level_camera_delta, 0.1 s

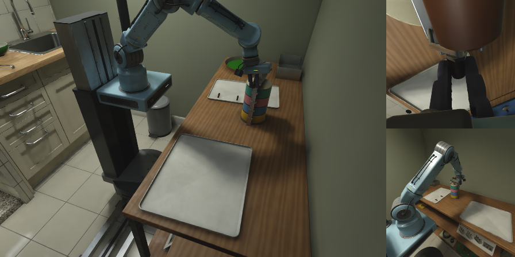R 249 430 859, 19 97 -12, 85 -23 -47, 14. Camera 659, 0 61 79, 100 0 0

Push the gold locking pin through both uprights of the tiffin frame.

R500502503492499483486
